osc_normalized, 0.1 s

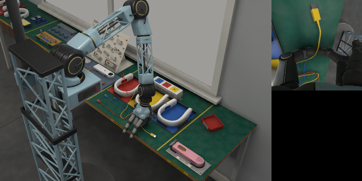R 413 -166 7, -16 0 -99, -99 -4 16, 5, tips 0 -16 157, 30 115 164, 0 12 159, -30 114 165. Base. Camera -637 -1230 1489, 54 57 -62, 73 -68 0

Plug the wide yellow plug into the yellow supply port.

[0.001, 0.000, 0.017, 0.000, 0.000, 0.000, 0.77, 0.000, 0.000, 0.000, 0.000, 0.011, -0.015, 0.000, 0.000, 0.000, 0.000, 0.000, 0.000, 0.000, 0.000, 0.000]
